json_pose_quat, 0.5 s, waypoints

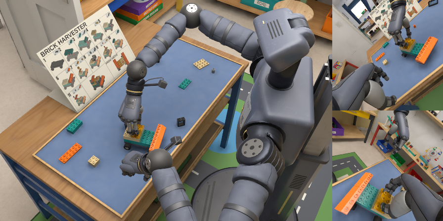R 498 47 849, -4 0 -100, 2 100 -1, 24, tips 15 26 124, 23 65 126, 6 65 125, -10 43 56, -22 42 51. L 423 248 881, 0 0 -100, -91 42 0, 27, tips 15 -17 125, 15 -76 125, 6 -44 74, -10 -40 66, -22 -39 59. Base. Camera 191 772 1859, 17 -63 -76, -97 -25 0
{"right": {"position": [0.498, 0.047, 0.849], "rotation": [0.019, -0.012, -1.000, 0.002], "gripper": 0.024, "thumb": [0.015, 0.026, 0.124], "index": [0.023, 0.065, 0.126], "middle": [0.006, 0.065, 0.125], "ring": [-0.010, 0.043, 0.056], "little": [-0.022, 0.042, 0.051]}, "left": {"position": [0.423, 0.248, 0.881], "rotation": [0.000, -0.537, 0.844, -0.002], "gripper": 0.027, "thumb": [0.015, -0.017, 0.125], "index": [0.015, -0.076, 0.125], "middle": [0.006, -0.044, 0.074], "ring": [-0.010, -0.040, 0.066], "little": [-0.022, -0.039, 0.059]}, "base": [0.000, 0.000, 0.000]}

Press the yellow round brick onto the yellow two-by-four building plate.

{"right": {"position": [0.498, 0.047, 0.831], "rotation": [0.023, -0.012, -1.000, 0.003], "gripper": 0.009, "thumb": [0.018, 0.053, 0.115], "index": [0.021, 0.050, 0.121], "middle": [0.006, 0.054, 0.121], "ring": [-0.011, 0.044, 0.055]}, "left": {"position": [0.424, 0.248, 0.881], "thumb": [0.015, -0.018, 0.125], "index": [0.015, -0.077, 0.125], "ring": [-0.010, -0.040, 0.065], "little": [-0.021, -0.039, 0.058]}}
